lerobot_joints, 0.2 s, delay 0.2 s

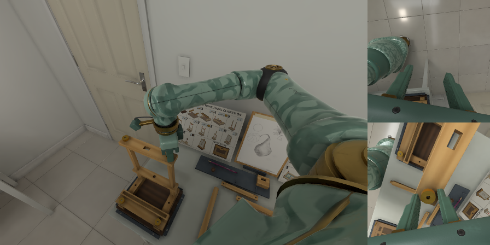R joints 86 47 -89 122 118 -108 -137, 368 -179 358, 0 0 -100, 92 -38 0, 31. L joints 51 80 -49 118 122 -114 -6, 354 401 368, -1 0 -100, 98 18 -1, 54. Torso joints 471. Base. Head -35 42. Camera 98 -48 765, 61 -43 -67, -57 -82 0
{"right_j1.pos": 85.6, "right_j2.pos": 46.9, "right_j3.pos": -89.3, "right_j4.pos": 122.4, "right_j5.pos": 118.4, "right_j6.pos": -108.2, "right_j7.pos": -137.2, "right_grip.pos": 28, "left_j1.pos": 50.6, "left_j2.pos": 79.8, "left_j3.pos": -48.9, "left_j4.pos": 118.0, "left_j5.pos": 122.1, "left_j6.pos": -114.4, "left_j7.pos": -6.4, "left_grip.pos": 49, "t1.pos": 470.6, "forward.pos": 0.0, "left.pos": 0.0, "turn_left.pos": 0.0, "pan.pos": -34.9, "tilt.pos": 42.0}

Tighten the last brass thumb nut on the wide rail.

{"right_j1.pos": 84.9, "right_j2.pos": 46.8, "right_j3.pos": -88.5, "right_j4.pos": 122.3, "right_j5.pos": 118.4, "right_j6.pos": -108.9, "right_j7.pos": -143.0, "right_grip.pos": 0, "left_j1.pos": 50.6, "left_j2.pos": 79.8, "left_j3.pos": -48.9, "left_j4.pos": 118.0, "left_j5.pos": 122.1, "left_j6.pos": -114.4, "left_j7.pos": -6.4, "left_grip.pos": 49, "t1.pos": 470.6, "forward.pos": 0.0, "left.pos": -0.1, "turn_left.pos": 0.0, "pan.pos": -34.9, "tilt.pos": 42.0}
